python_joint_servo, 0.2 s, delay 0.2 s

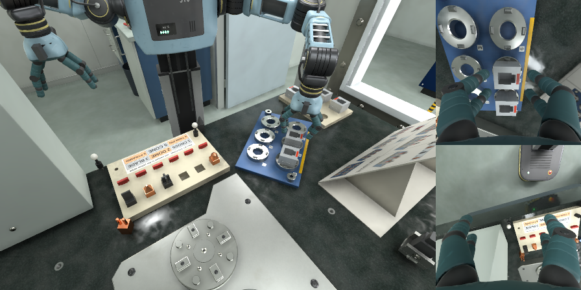R joints 23 109 -8 129 -67 91 124, 334 -351 252, 0 0 -100, 0 100 0, 112, tips 19 -66 131, 19 66 131, -19 66 131, -19 -66 131. L joints 81 49 -87 81 -95 85 82, 546 286 90, 1 -1 -100, 64 77 0, 60, tips 19 38 130, 19 -38 131, -19 -38 131, -19 38 131. Torso joints 730. Base. Camera 969 -100 548, -68 19 -71, 29 96 -2
right.servo_j([0.402, 1.900, -0.148, 2.243, -1.165, 1.587, 2.157])
right.gripper.move(0.112)
right.move_thumb(0.019, -0.066, 0.131)
right.move_index(0.019, 0.066, 0.131)
right.move_middle(-0.019, 0.066, 0.131)
right.move_ring(-0.019, -0.066, 0.131)
left.servo_j([1.411, 0.854, -1.510, 1.408, -1.661, 1.481, 1.427])
left.gripper.move(0.060)
left.move_thumb(0.019, 0.038, 0.130)
left.move_index(0.019, -0.038, 0.131)
left.move_middle(-0.019, -0.038, 0.131)
left.move_ring(-0.019, 0.038, 0.131)
torso.move(0.730)
base.move(0.000, 0.000, 0.000)

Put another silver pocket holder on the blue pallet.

right.servo_j([0.401, 1.900, -0.147, 2.243, -1.165, 1.587, 2.157])
left.servo_j([1.412, 1.171, -1.471, 1.547, -1.632, 1.517, 1.610])
left.move_thumb(0.019, 0.039, 0.130)
